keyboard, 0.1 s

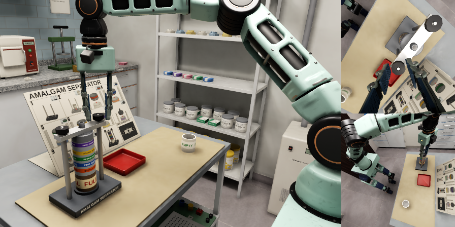R -196 248 691, -1 100 0, -95 -1 -31, 39. Base. Camera 502, 1 33 94, 100 -4 0

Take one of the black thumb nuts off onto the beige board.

> a1 e13
